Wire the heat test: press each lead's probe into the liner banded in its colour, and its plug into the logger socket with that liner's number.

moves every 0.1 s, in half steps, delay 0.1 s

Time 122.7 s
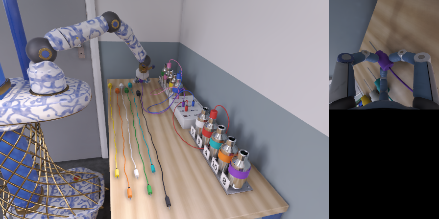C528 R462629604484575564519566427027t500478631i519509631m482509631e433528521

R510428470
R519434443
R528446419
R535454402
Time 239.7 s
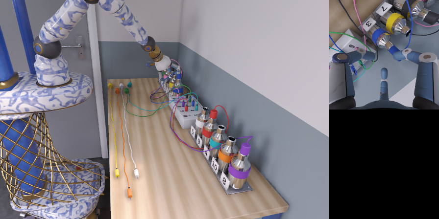C528 R513594534553574542557433548044t500470633i526515633m474515633e428495476

R468506510506518518500
R457508513508524525500
R446510515509528529500
R442512518510534534500
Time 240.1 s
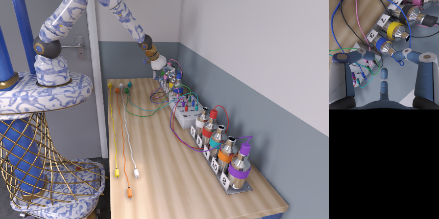C528 R505596536548579538572440534044t500470633i526515633m474515633e425492481

R437512518511536536500
R437512518511534536500
R438514517511534536500
R439514519511534536500
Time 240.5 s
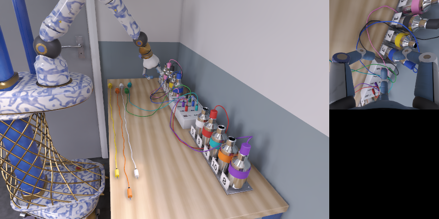C528 R491599540535587535591460507044t500470633i526515633m474515633e420487492

R439512519511534536500
R438512517511534536500
R438514517511534536500
R440514517512534534500
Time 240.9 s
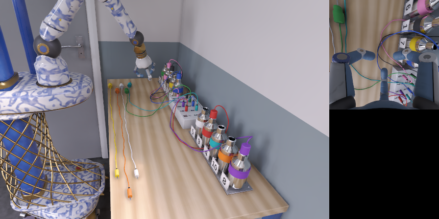C528 R477602544520591536597487479044t500470633i526515633m474515633e416485498

R437514518512534534500
R438512517511534536500
R438514517513534537500
R440516517513534537500
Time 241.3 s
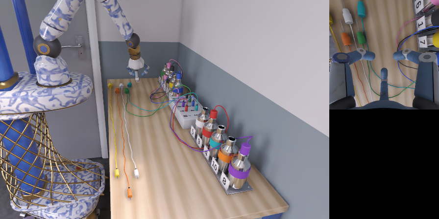C528 R463605549506591541588515454044t500470633i526515633m474515633e415484499

R442518516511534536500
R446520515512534534500
R457528515514534535500
R465538514513534537500
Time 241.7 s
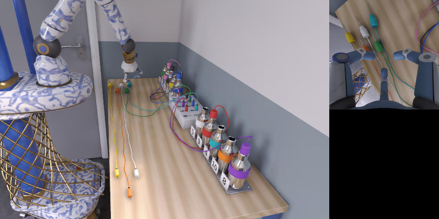C528 R450610553494587549565541436044t500470633i526515633m474515633e417486498

R476548512511534536500
R487554511512534534500
R493552511511530528500
R498546508508524523500
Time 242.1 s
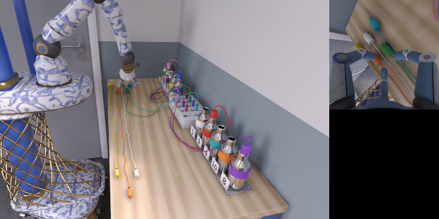C528 R445620556486579559533560427044t500470633i526515633m474515633e429496495

R499532504506516516500
R499518502504510509500
R500508500
hold
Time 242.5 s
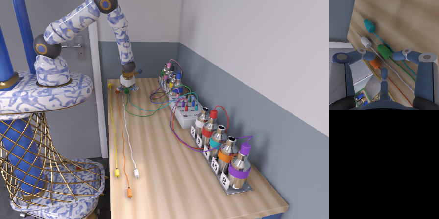C528 R445627557484575564518566427044t500470633i526515633m474515633e437504491

R500500500500500500500
hold
R499500502
R497508510
R494518515
R493520517
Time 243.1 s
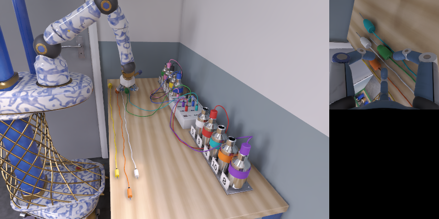C528 R445628558484575564518566427044t500470633i526515633m474515633e438506491

R493518517
R494518515
R496518514
R497518512
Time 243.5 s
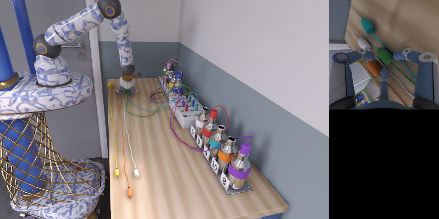C528 R443632561484575564518566427044t500470633i526515633m474515633e441510492

R497514510
R498508506
hold
hold
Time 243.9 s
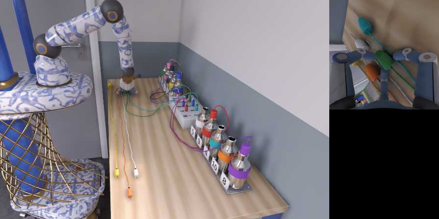C528 R443635563484575564518566427044t500470633i526515633m474515632e443514493

Ri497499500m502499500
Rt500502500i495498500m504498500
R502502501
Rt500502500i495498500m504498500
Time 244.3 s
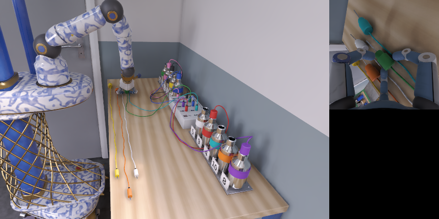C528 R443635563484575564518566427041t500470633i524514633m476514632e443514493

R500502500t500506500i496498500m504498500
Ri496498500m504498501
Ri499500500m501500501
Rt500504500i500501500m499501500
